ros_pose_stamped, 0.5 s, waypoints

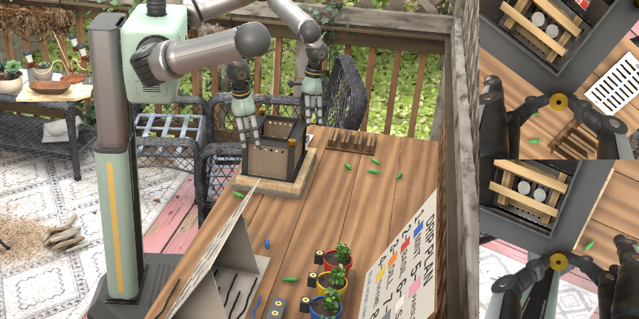R 356 -87 199, 13 9 -99, 22 -97 -6, 19, tips 0 -20 145, 23 80 145, 0 17 146, -23 79 144. L 567 88 197, -13 -10 -99, -33 94 -5, 18, tips 0 18 143, 23 -85 143, 0 -17 146, -23 -87 142. Base. Camera 383 -1986 1113, -2 88 -47, 100 3 2
right_pose: {position: {x: 0.3560, y: -0.0874, z: 0.1992}, orientation: {x: -0.991, y: -0.110, z: -0.068, w: 0.040}}
right_gripper: {position: 0.0190}
right_thumb: {thumb_x: 0.0000, thumb_y: -0.0197, thumb_z: 0.1448}
right_index: {index_x: 0.0230, index_y: 0.0797, index_z: 0.1445}
right_middle: {middle_x: 0.0000, middle_y: 0.0170, middle_z: 0.1458}
right_ring: {ring_x: -0.0230, ring_y: 0.0791, ring_z: 0.1442}
left_pose: {position: {x: 0.5665, y: 0.0878, z: 0.1975}, orientation: {x: 0.168, y: -0.983, z: 0.037, w: 0.070}}
left_gripper: {position: 0.0178}
left_thumb: {thumb_x: 0.0000, thumb_y: 0.0184, thumb_z: 0.1434}
left_index: {index_x: 0.0230, index_y: -0.0848, index_z: 0.1427}
left_middle: {middle_x: 0.0000, middle_y: -0.0171, middle_z: 0.1457}
left_ring: {ring_x: -0.0230, ring_y: -0.0867, ring_z: 0.1415}
base: {forward: 0.0000, left: 0.0000, turn_left: 0.000}

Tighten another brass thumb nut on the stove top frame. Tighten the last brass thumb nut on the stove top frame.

right_pose: {position: {x: 0.3547, y: -0.0870, z: 0.1994}, orientation: {x: -0.903, y: 0.422, z: -0.034, w: 0.069}}
right_gripper: {position: 0.0047}
right_thumb: {thumb_x: 0.0000, thumb_y: -0.0055, thumb_z: 0.1393}
right_index: {index_x: 0.0230, index_y: 0.0775, index_z: 0.1450}
right_middle: {middle_x: 0.0000, middle_y: -0.0012, middle_z: 0.1391}
right_ring: {ring_x: -0.0230, ring_y: 0.0782, ring_z: 0.1445}
left_pose: {position: {x: 0.5670, y: 0.0865, z: 0.1986}, orientation: {x: -0.372, y: -0.925, z: 0.067, w: 0.041}}
left_gripper: {position: 0.0039}
left_thumb: {thumb_x: 0.0000, thumb_y: 0.0022, thumb_z: 0.1364}
left_index: {index_x: 0.0230, index_y: -0.0898, index_z: 0.1395}
left_middle: {middle_x: 0.0000, middle_y: 0.0099, middle_z: 0.1319}
left_ring: {ring_x: -0.0230, ring_y: -0.0882, ring_z: 0.1402}
base: {forward: -0.0001, left: 0.0001, turn_left: 0.000}
